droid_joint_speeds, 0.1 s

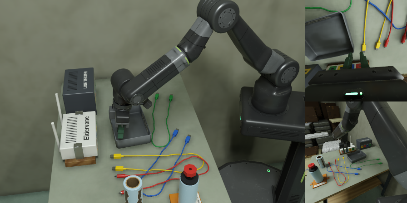R joints -36 55 63 -3 55 22, 626 319 95, 12 3 -99, -28 96 0, 22. Torso joints 480. Base. Camera 345 1195 939, 14 -78 -61, -98 -18 0

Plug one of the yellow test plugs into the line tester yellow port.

[-0.13, 0.26, -0.17, -0.05, -0.12, 0.23, 0.80, 0.000, 0.000, 0.000, 0.00]
